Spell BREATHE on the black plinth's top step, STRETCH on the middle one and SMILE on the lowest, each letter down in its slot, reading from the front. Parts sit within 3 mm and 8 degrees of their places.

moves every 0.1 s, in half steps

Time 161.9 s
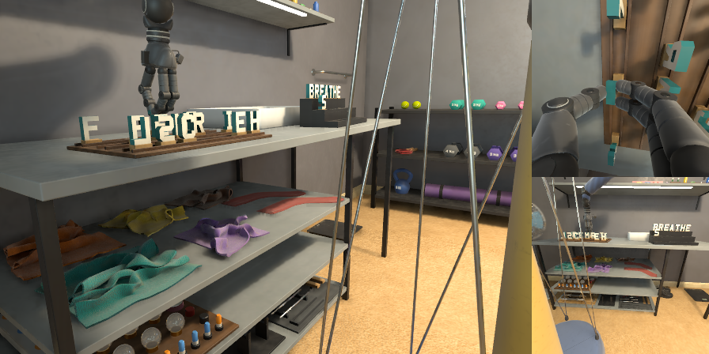C512 R423498499490599507580513441012t500467677i515501673m485502673e514368548

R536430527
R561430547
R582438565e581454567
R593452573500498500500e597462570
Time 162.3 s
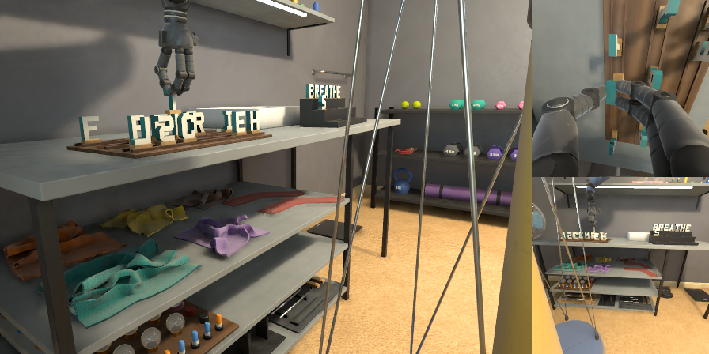C512 R435484509489599508580513441012t500467677i515501673m485502673e526359560

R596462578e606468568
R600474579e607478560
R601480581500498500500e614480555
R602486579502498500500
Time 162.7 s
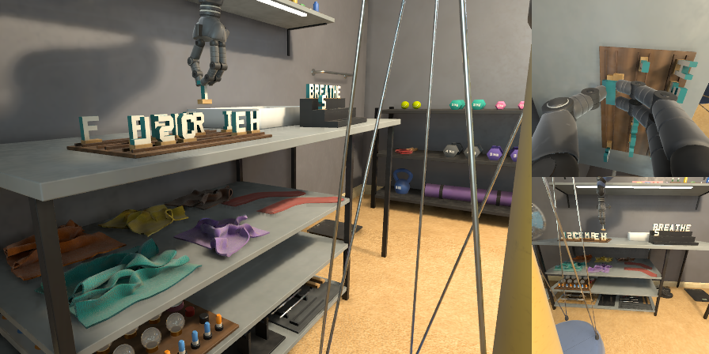C512 R456478527488599508581514443012t500467677i515501673m485502673e550352574

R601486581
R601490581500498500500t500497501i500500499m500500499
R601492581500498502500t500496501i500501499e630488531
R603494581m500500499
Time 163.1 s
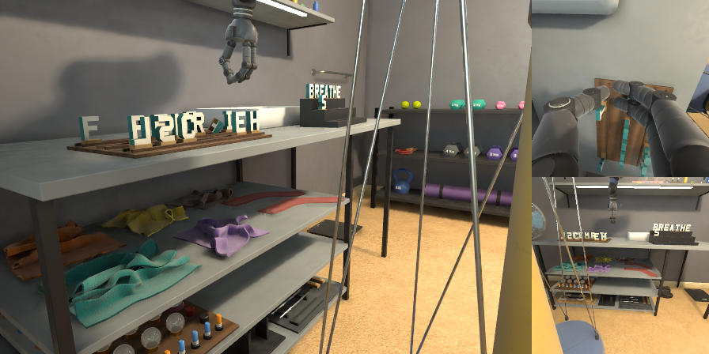C512 R475476544487599508581516444006t500470676i515498671m485499671e578349583

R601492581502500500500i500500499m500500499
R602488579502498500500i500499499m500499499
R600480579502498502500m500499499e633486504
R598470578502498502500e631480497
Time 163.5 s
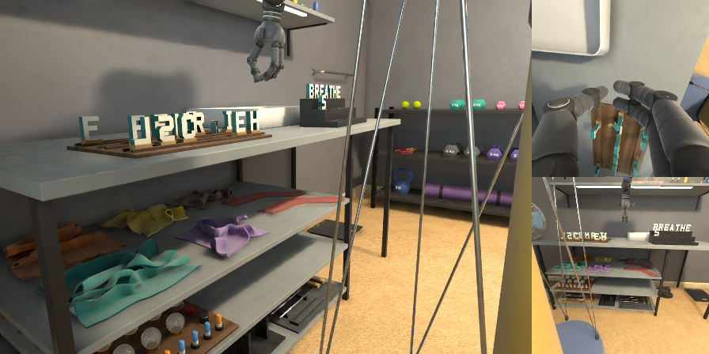C512 R499474565485598509581518445008t500468677i515498669m485498670e607347587

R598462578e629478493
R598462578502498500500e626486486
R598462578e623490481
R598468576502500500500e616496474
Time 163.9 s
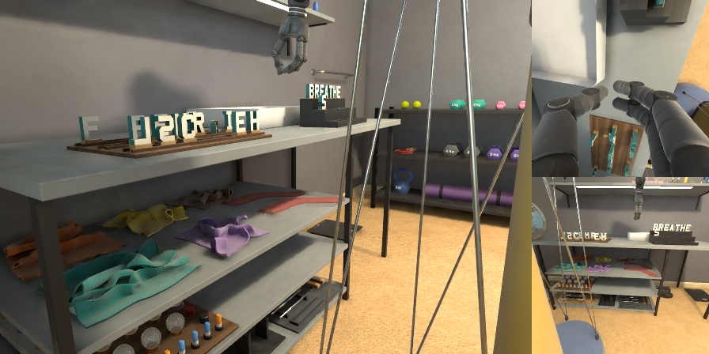C512 R520466583483598510582519446007t500468677i515498669m485498669e635343584

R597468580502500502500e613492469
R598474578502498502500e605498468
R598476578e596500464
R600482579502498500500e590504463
